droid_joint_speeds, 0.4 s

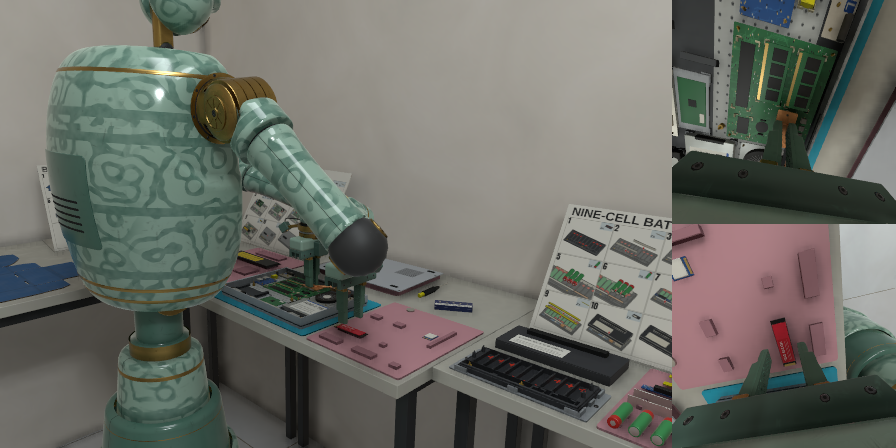R joints 10 52 -38 124 78 -110 -5, 296 -275 47, 0 -1 -100, -100 0 0, 38. L joints 65 4 -94 76 90 -92 14, 408 -34 37, 0 -1 -100, 100 -1 0, 7. Torso joints 398. Base. Camera -538 -1045 506, 70 68 -22, 70 -71 1

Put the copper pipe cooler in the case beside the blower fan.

[0.00, 0.00, 0.00, 0.00, 0.00, 0.00, 0.00, 0.66, -0.03, -0.01, -0.02, -0.02, -0.07, 0.04, 0.00, 1.00, 0.000, 0.000, 0.000, 0.000]
